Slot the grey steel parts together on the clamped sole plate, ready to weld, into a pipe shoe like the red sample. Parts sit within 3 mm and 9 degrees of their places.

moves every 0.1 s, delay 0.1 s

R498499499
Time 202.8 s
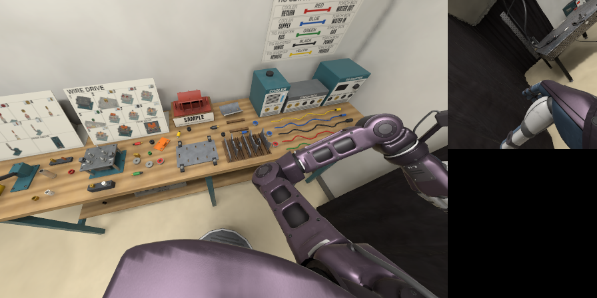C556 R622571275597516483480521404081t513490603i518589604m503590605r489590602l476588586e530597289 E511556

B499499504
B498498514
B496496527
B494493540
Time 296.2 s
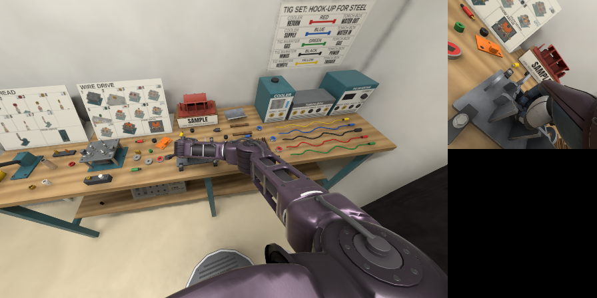C550 R459647368512599510485491599000t512534603i520545605m505546605r492536547l482535543e518586315 E481550

R499504498
R499505498
hold
R499501498
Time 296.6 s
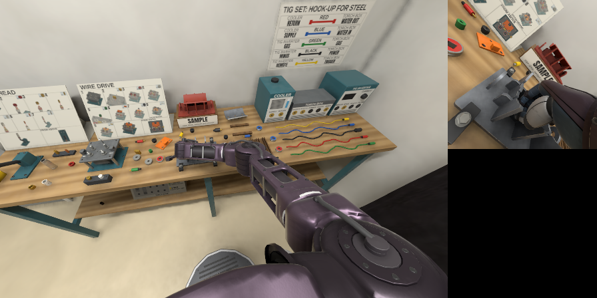C550 R459649368512599511485491598000t512533603i520545605m505546605r492536547l482535543e517587315 E481550

hold
hold
R499499499
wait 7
Rt504531483i495482491m498482488
R499500498t501513495i498493497m499492496
R499501498500500500500t500499500i500501500m500501500
Rt500497500i500503500m500503500
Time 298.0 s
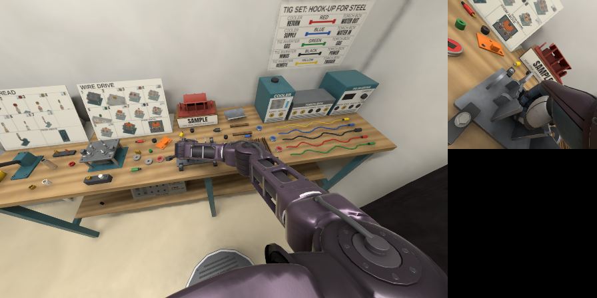C550 R459648368512599510485491598001t512532604i520546605m505546605r492536547l482535543e517587315 E481550

Rt500496500i500505500m500504500
Rt500493500i500507500m500507500r500499501l500499503
Rt501495500r500498505
Ri500503500m500503500r500499504
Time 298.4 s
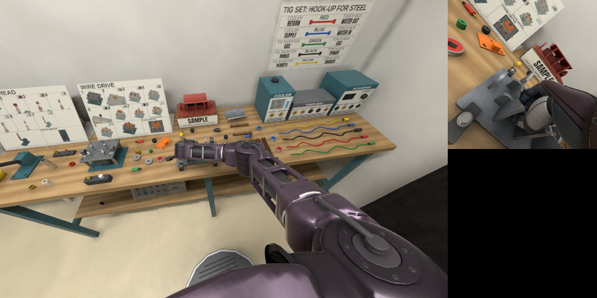C550 R459649368512599510485492599013t512527604i520552605m505552605r492536548l482534545e517587315 E481550

Rr500498504l501498503
Rt500500501r500498503l501499503
R500498499r500499503l501499502
R500491499l500500501
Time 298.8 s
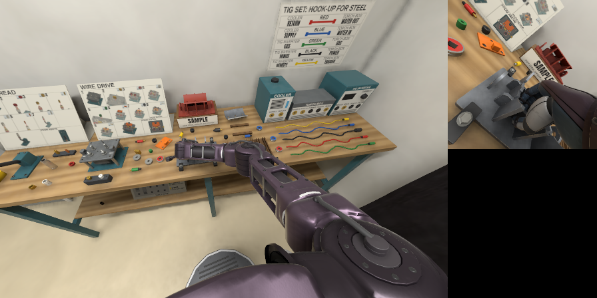C550 R459649368512599510485492599016t513525604i520554605m505554605r492533553l482532548e517587315 E481550

R500482499l500500501
R500471499r500500501
R499461498
R500457496r500501501l500500501e509478512
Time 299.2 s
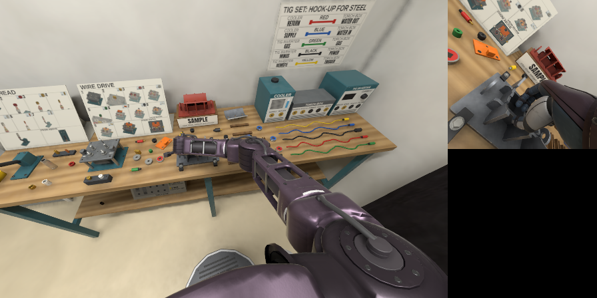C550 R459640368511599510485491598016t513525605i520554605m505554605r492533555l482532549e520584316 E481550

R500458494e508471513
R500466494e506472511
R500477494e503477508
R501488495e502486505
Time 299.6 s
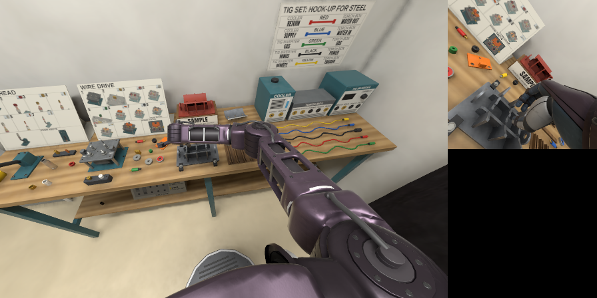C550 R459624366511599511485491598016t513525605i520554605m505554605r492534555l482532550e523574321 E481550

R500495497
hold
hold
hold
R498500497
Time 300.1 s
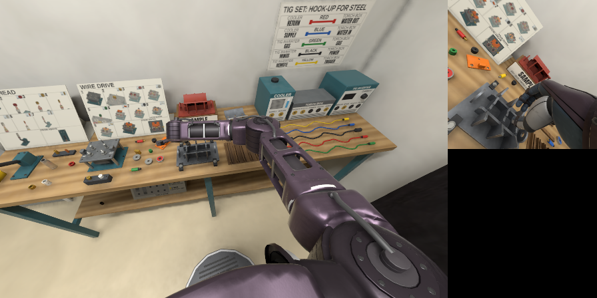C550 R459622366512599510485492599016t513525605i520554605m505554605r492534555l482532550e524570322 E481550

R496502494498498501500
R492505488495496502500e500507498
R488507482492494503500e501513496
R484508476489491505500e502518494
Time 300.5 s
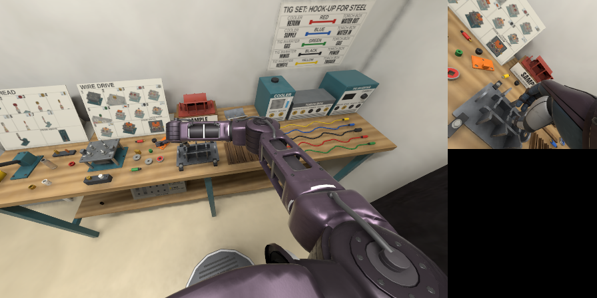C550 R458623364510599507483495598016t513525605i520554605m505554605r492534555l482532550e524572322 E481550

R482508471488489507500e503520493
R480507467486487509500e503523491
R479504465485486512500e504527489
R479501466486485515500e506530486
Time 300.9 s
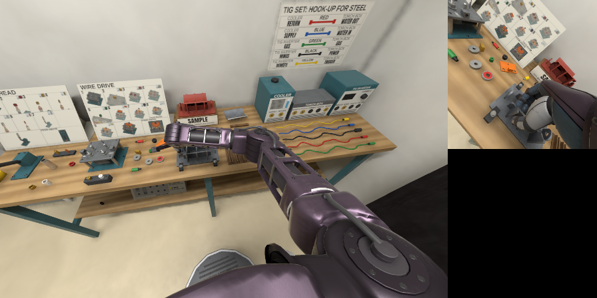C550 R450627352500600490467509594016t512525605i520554605m505554605r492534555l482532550e524580319 E481550

R482496468487485517500e507533483
R486491471488485520500e508534480
R491488477490487522500e510535477
R498485485493489525500e512536473
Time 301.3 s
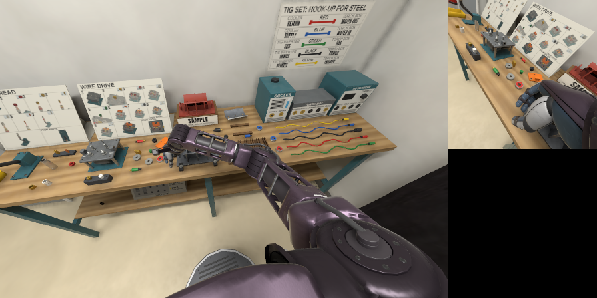C550 R441626338481593469444515581016t512525605i520554605m505554605r492534555l482532550e527594312 E481550

R507483493496492526500e514536469
R518484502500496527500e516535466
R529487510504501526500e518533462
R541491517507506524500e519530459
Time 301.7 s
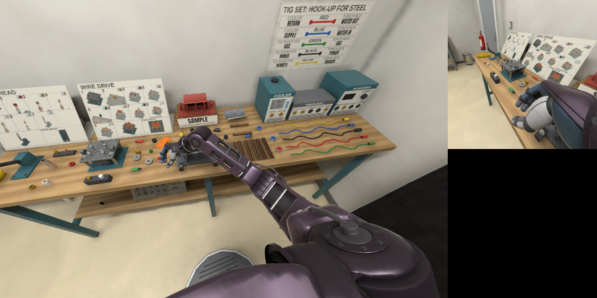C550 R443618335452578460432496573016t512525605i520554605m505554605r492534555l482532550e533608300 E481550

R553496521510511521500e520527455
R564501521513515517500e521524453
R574506520515518512500e521520452
R582510517516520507500e521516452
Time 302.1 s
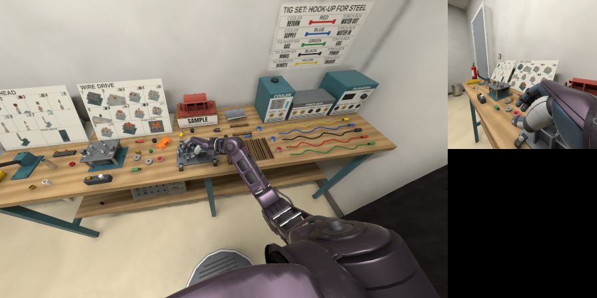C550 R464616344426564480449465579016t512525605i520554605m505554605r492534555l482532550e541620281 E481550

R588512511516522502500e521511452
R592512504516523497500e522506451
R593510497516523492500e521502453
R591508491515522488500e519499456
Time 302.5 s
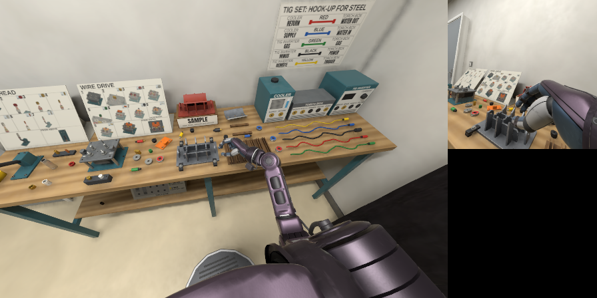C550 R502620350423561520476444580016t512525605i520554605m505554605r492534555l482532550e550625260 E481550

R586505486514520486500e518497459
R580500482512518485500e516494462
R572497480510517484500
R562494479508515484500
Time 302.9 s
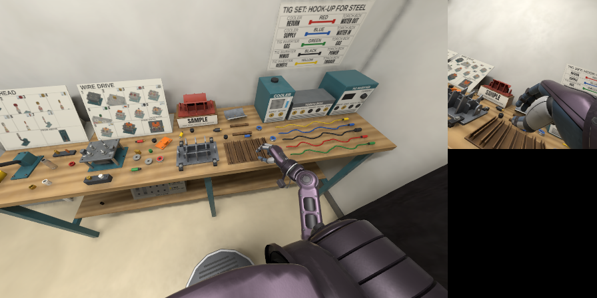C550 R540622345447566553487432572016t512525605i520554605m505554605r492534555l482532550e557624243 E481550

R552493480507512485500
R541492483505509487500
R530493487504507490500
R521494491503505493500
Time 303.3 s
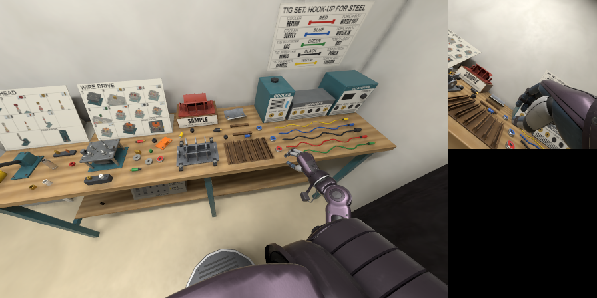C550 R564619337473569567484428568016t512525605i520554605m505554605r492534555l482532550e562620231 E481550

R512497495501503496500
hold
R499500500
hold
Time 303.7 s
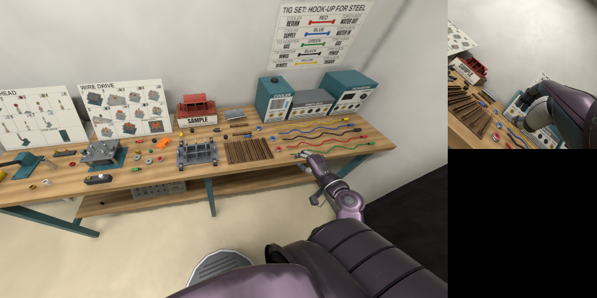C550 R571617334481569570482428567016t512525605i520554605m505554605r492534555l482532550e563619228 E481550

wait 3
R499500501
R498500502
hold
R499500501
hold
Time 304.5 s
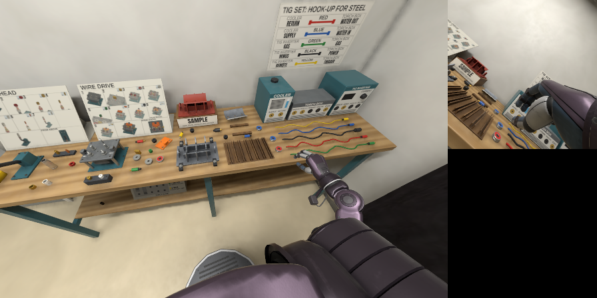C550 R571618334481569570482428567016t512525605i520554605m505554605r492534555l482532550e563619229 E481550

hold
B503499500
B512495500
B525489501
B537484501
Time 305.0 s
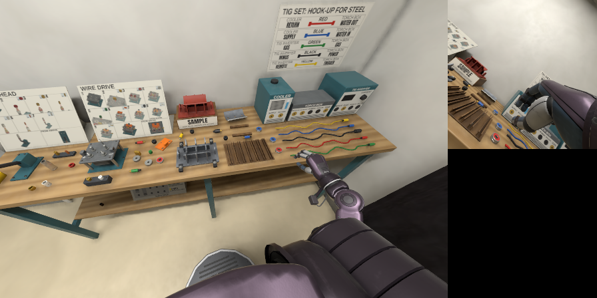C550 R571617335481569570482427566016t512525605i520554605m505554605r492534555l482532550e563619229 E481550

B546480502
B552477502
B555476502
B554477502
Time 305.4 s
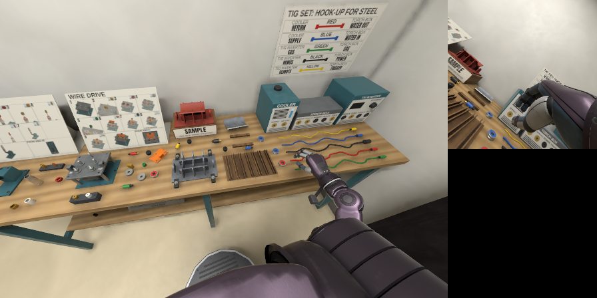C550 R571618335481569570482428567016t512525605i520554605m505554605r492534555l482532550e563619226 E481550

B549479501
B542482501
B532487501
B520492501
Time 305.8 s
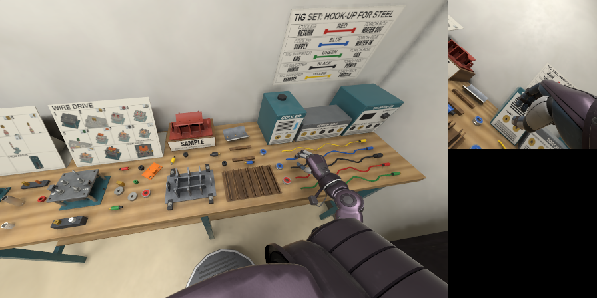C550 R571618334481569569482428567016t512525605i520554605m505554605r492534555l482532550e563619225 E481550

B508497500
hold
hold
hold
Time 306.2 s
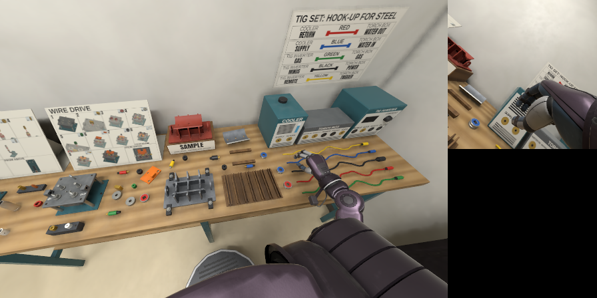C550 R571618334481569570482428567016t512525605i520554605m505554605r492534555l482532550e563619229 E481550

hold
hold
hold
hold
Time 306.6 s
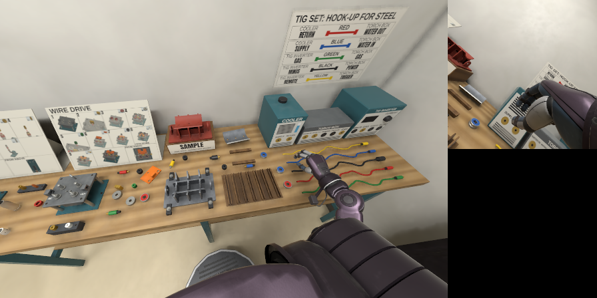C550 R571618334481569570482428567016t512525605i520554605m505554605r492534555l482532550e563619228 E481550

hold
Rt500495501i500506502m500502501r500499501
Rt500484502i499518503m500512502r499499513l501498505
Rt500473500i498525501m499521502r498510535l500502524
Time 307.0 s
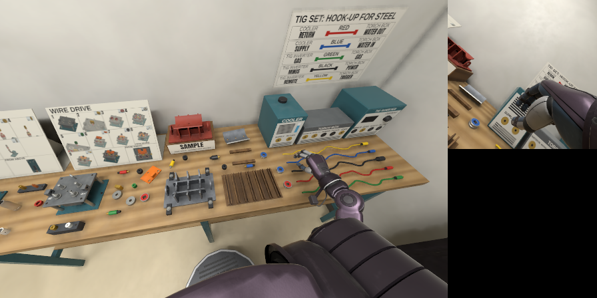C550 R571618334481569570482428567021t512523605i520558607m505555606r492533556l482532551e563619229 E481550

Rt500471497i497526497m498530499r495541544l497524539
Rt500479497i498518496m498524498r498555531l494551530
Rr500544510l495550511
Rr502518499
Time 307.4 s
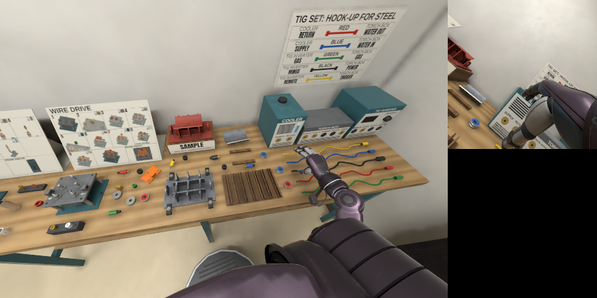C550 R571618334481569570482428567081t512492604i518587605m503587606r488577604l478567592e563619229 E481550

Rr501507498l499512495
Rl499505497
Rt500505501i500496501m500497500r500497500l500499501
R494501505t500516501i500485501m500488500r500487500l500493504
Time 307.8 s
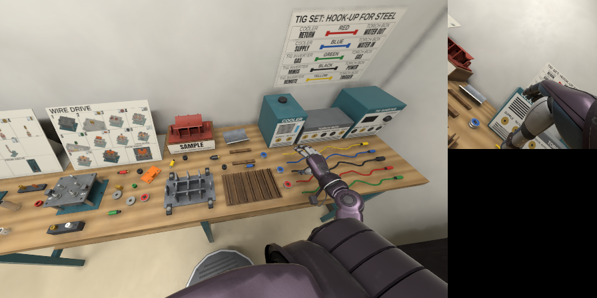C550 R571618334481569570482428567081t512490603i518589604m503589605r490589602l476587586e563619229 E481550

R489502512t500516501i500485501
R481504521t500512500i500488500m500489500r500488500l500493503
R474506529t500512500i500489500m500488500r500488500l500491502
R469507535t500513500i500489500m500488500r500488500l500490502
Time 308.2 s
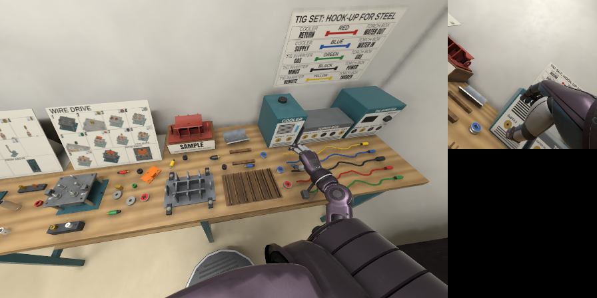C550 R566619341481569570482428567054t512507604i517572605m503575606r490573602l477578591e562620233 E481550

R466507538t500513500i500488500m500488500r500488500l500486501
R464507539t500509500i500494500m500488500r500490500l500488500e486507534
R464507539t500503500i500494500m500494500r500495500l500491500e484505535
R465508539i500499500r500497500e482504535
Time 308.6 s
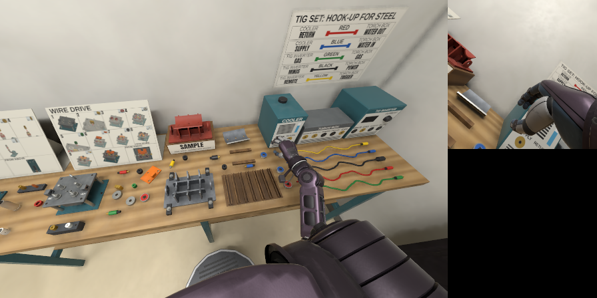C550 R552623357481569570482428567026t512521605i517560606m503560606r490559602l476562592e556624247 E481550

R464508539t501507498i500494499m500498499e484501535
R464508539500501500500t500501500i500499500m500498500e485499535
R465508539t501507498i500495499m500497499e486496535
R467512538498500499500t500498501i500501500m500499500e484494536
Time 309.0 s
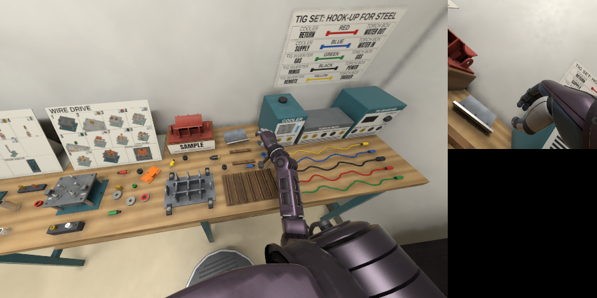C550 R537626374481569570483428567020t513524604i517556605m503557605r490557602l476559592e549625262 E481550

R469518537494500498500e484491537
R475525531490500497500e484490534
R483529524487500496500e489489531
R491527515487500496500e494491523
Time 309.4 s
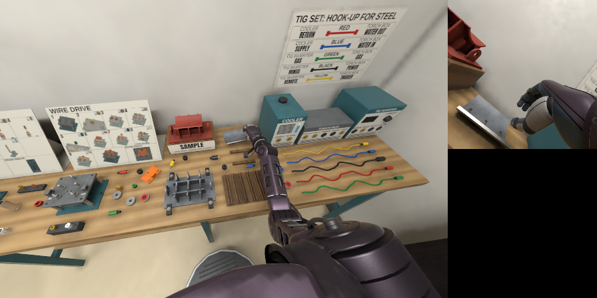C550 R526635389483576562480436574021t513523605i517556605m503557605r490557602l476559592e543622277 E481550

R496520509490500497500
R498511504494501499500
hold
hold
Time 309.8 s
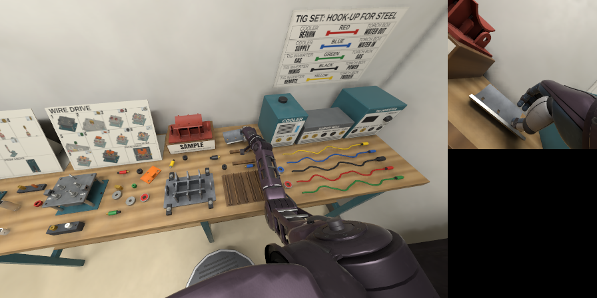C550 R524643393486584552479446582021t513522605i517556605m503557605r490557602l476559592e540618285 E481550

hold
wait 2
R500499498
hold
R500499498
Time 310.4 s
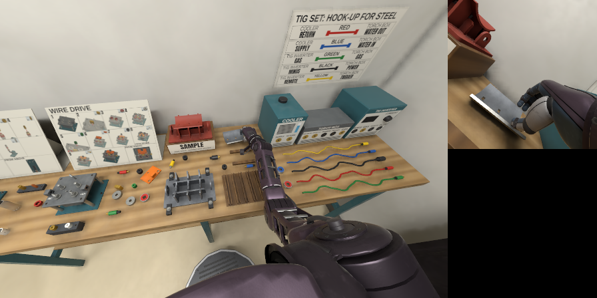C550 R525643392486584552479446582021t513522605i517556605m503557605r490557602l476559592e540618285 E481550

hold
hold
R497507500500499499500
R495514502499498499500
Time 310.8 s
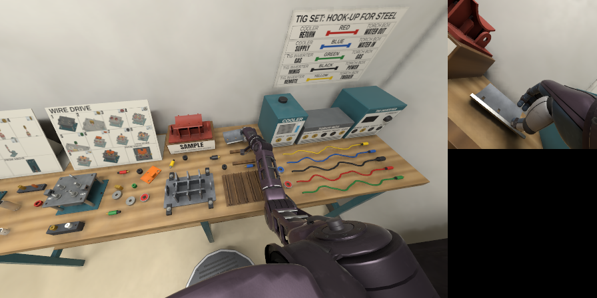C550 R525643392486584552479446582021t513522605i517556605m503557605r490557602l476559592e540619284 E481550

R495519502
R497519503
R497514506
R496508510
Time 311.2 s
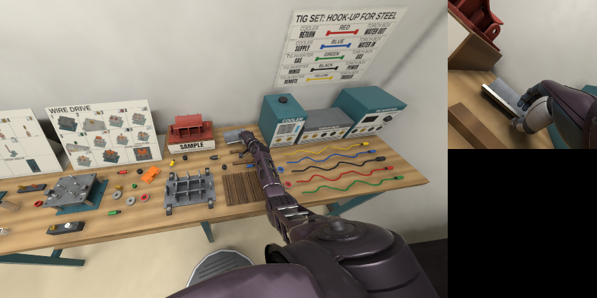C550 R523651394486585551477447582021t513522605i517556605m503557605r490557602l476559592e542617287 E481550

R496503510
R497501508
R498500505
hold
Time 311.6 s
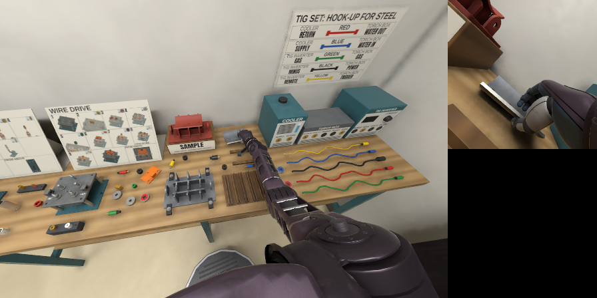C550 R522653398486585551478447582021t513523605i517556605m503557605r490557602l476559592e542614292 E481550

hold
Rt499499500
Rt499500500i500496500m500495500r500495500l500494500
hold
Ri500496500m500495500r500495500l501494500
Ri500496500m500495500r500495500l501493500
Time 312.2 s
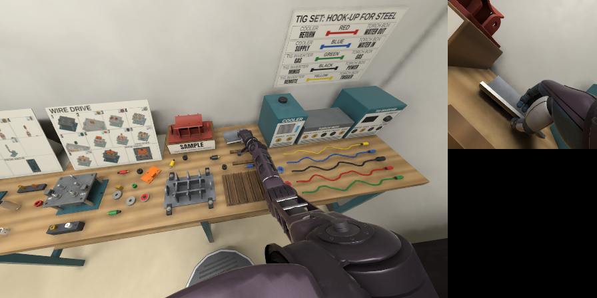C550 R522653398486585551477447582018t513522605i517553605m503553605r490554602l476555592e542613293 E481550

Ri500496500m500495500r500495500l500494500
Ri500495500m500495500r500495500l500494499
Ri500495500m500495500r500495500l500495499
Ri500495500m500495500r500495500
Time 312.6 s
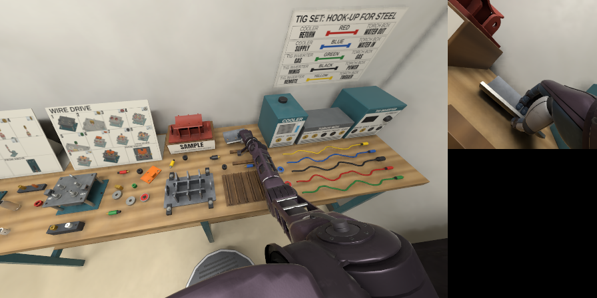C550 R522653398486585551477447582013t513522605i517549605m503547605r490548602l477547592e542613293 E481550

Ri500495500m500496500r500496500
Rt500507499i500498499m500499499r500495500l500497500
Rt502521493i499492495m500497497
Rt504534483i499485491m501493495
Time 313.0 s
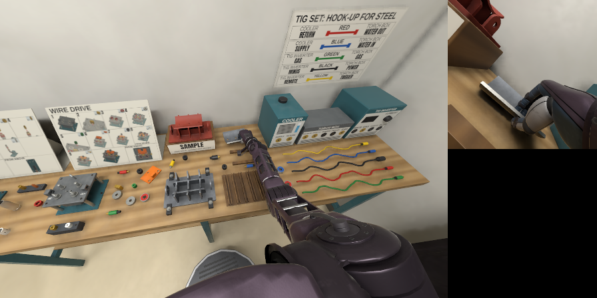C550 R522653398486585551477447582007t513523605i517543605m503542605r490542603l477543591e542613293 E481550

Rt506540475i499481488m501489493r501493496
R499499499t505537477i499482490
Rt505537477i499481489m500487493r502491495l500499500
Re509497502
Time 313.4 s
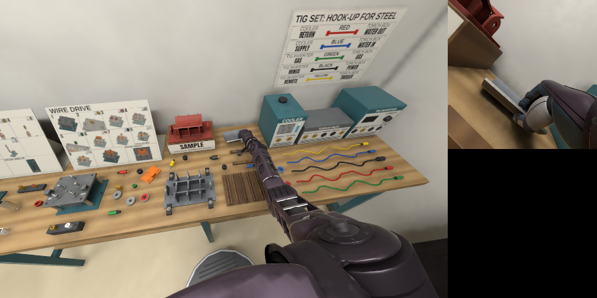C550 R522652398486585551477447582000t513529603i517541603m504543604r489541603l477541591e542613293 E481550

Re517494504
Rr501493496e518493505
Re516493505
Re514493505
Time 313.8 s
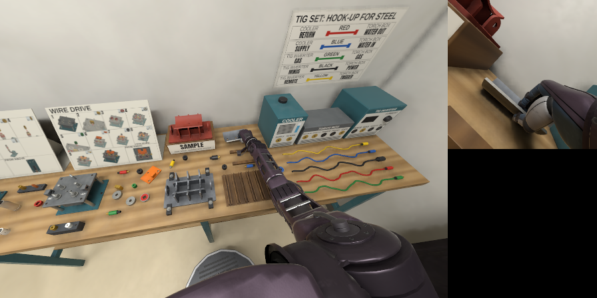C550 R522652398486585551477447581000t513529603i517541604m505543604r490541602l476540591e547611294 E481550

Re512493505
Re510493505
Re509493505
Re508493505
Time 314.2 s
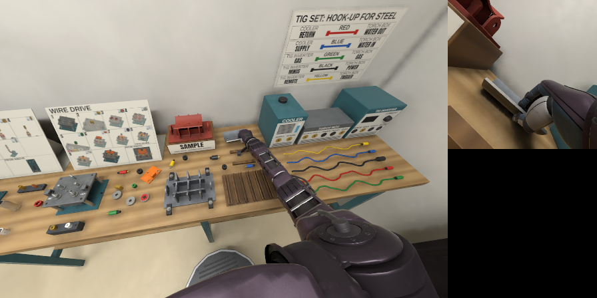C550 R522652398486585552477447581000t513529603i517541604m505543604r489541602l476540591e552609296 E481550

Re507493505
Re507493505
R499501499
R499500499500500500500e506495503
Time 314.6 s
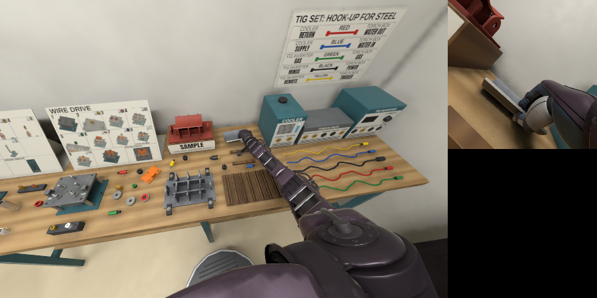C550 R522652398486585552477447581000t513529603i517541604m505543604r489541602l476540591e555606298 E481550

R499495498502500501500m500487492r502492496e506499499
R500489497505500502500e504504493
R500481497507500503500e504508488
R501473495509501503500e507508487
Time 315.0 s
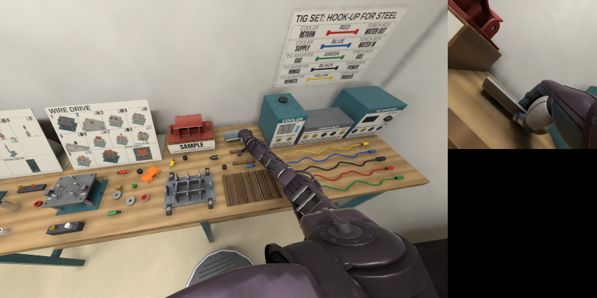C550 R522651398485583554478444579000t513530603i517542604m504541604r490540602l476540591e557606296 E481550

R502463491509501502500t504535478i498478487m501489493e516504486
R500454485509500502500t503533479i498476485r501495497
R491456474509499503500
R482464465509499503500
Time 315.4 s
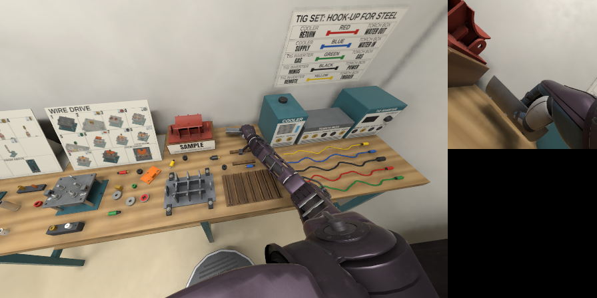C550 R522637394483575564480434572000t515532602i517544605m503541604r491538601l476541591e563608290 E481550

R475479459507499503500t502533480r500497498
R470490455505499502500
R468497453504499502500
R468498453505499502500e483521463
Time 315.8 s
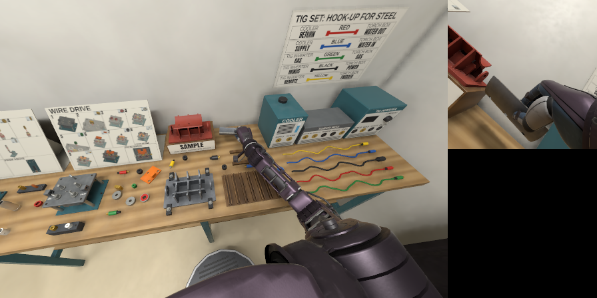C550 R513627379479568570481427566000t515532602i517544605m503541604r491538601l476541591e564615277 E481550

R467499453505498502500
R467499453504498502500
R467500453504499502500t501533480m501489493
R468499454504499502500e473512457
